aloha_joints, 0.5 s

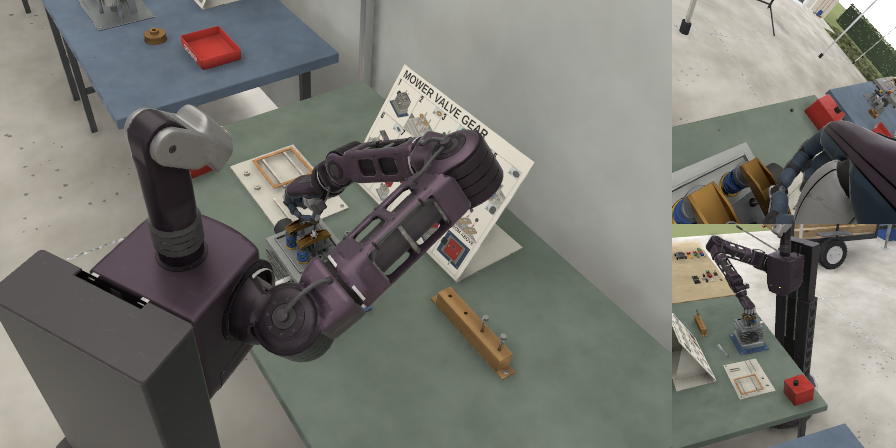R joints 121 27 -128 118 113 -22 -11, 400 31 187, 0 -1 -100, 12 99 -1, 1, tips 15 28 90, 16 46 92, 6 37 54, -8 34 49, -18 34 44. Torso joints 655. Base. Camera -376 -467 1080, 62 34 -70, 49 -87 1
[2.104, 0.463, -2.236, 2.065, 1.980, -0.381, -0.198, 0.01, 0.015, 0.028, 0.090, 0.016, 0.046, 0.092, 0.006, 0.037, 0.054, -0.008, 0.034, 0.049, -0.018, 0.034, 0.044, 0.655, 0.000, 0.000, 0.000]

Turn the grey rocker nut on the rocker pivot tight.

[2.215, 0.405, -2.343, 2.181, 1.321, -0.300, 0.738, 0.01, 0.015, 0.035, 0.086, 0.018, 0.038, 0.086, 0.006, 0.038, 0.053, -0.008, 0.035, 0.048, -0.018, 0.034, 0.043, 0.654, 0.000, 0.000, 0.000]
